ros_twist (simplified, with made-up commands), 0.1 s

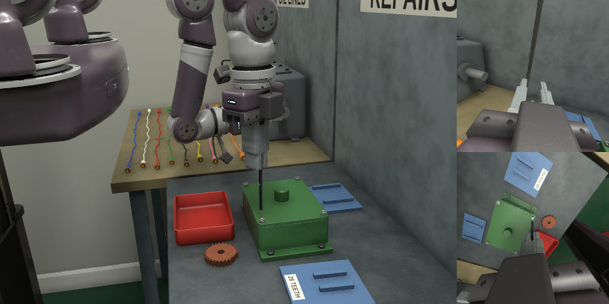R 351 -60 172, 0 -1 -100, -80 -61 1, 4. L 456 271 156, 98 20 0, 20 -98 -1, 26. Base. Camera 239 -709 428, 10 93 -34, 99 -12 -6

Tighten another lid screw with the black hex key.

right_twist: {linear: {x: -0.002, y: 0.148, z: 0.011}, angular: {x: 0.03, y: -0.04, z: 1.36}}
right_gripper: {position: 0.000}
left_twist: {linear: {x: 0.000, y: 0.000, z: 0.000}, angular: {x: 0.00, y: 0.00, z: 0.00}}
left_gripper: {position: 0.026}
cmd_vel: {linear: {x: 0.000, y: 0.000}, angular: {z: 0.00}}
